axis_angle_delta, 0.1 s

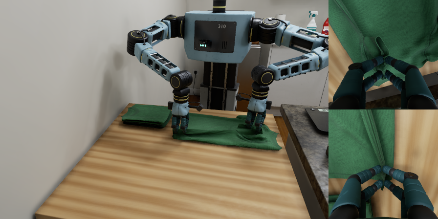R 466 -34 888, 0 0 -100, 99 12 0, 0, tips 18 -10 129, 19 6 128, -19 8 129, -19 -8 129. L 356 251 905, 0 0 -100, -98 19 0, 0, tips 18 9 129, 19 -6 128, -19 -8 128, -19 9 129. Base. Camera 1348 293 1425, -82 -37 -43, -41 91 -2

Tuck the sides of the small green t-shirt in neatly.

right position: -0.2 -0.1 -0.6; rotation: -0.11 0.12 -0.99 0.5; thumb: 0.0 1.4 -0.7; index: 0.0 -2.0 -1.1; middle: 0.0 -2.2 -1.2; ring: 0.0 2.2 -1.2
left position: -0.6 -0.1 -1.6; rotation: -0.02 0.02 -1.00 3.0; thumb: 0.0 -1.4 -0.7; index: 0.0 1.9 -1.1; middle: 0.0 2.1 -1.1; ring: 0.0 -2.3 -1.3
base: 0.0 0.0 0.0
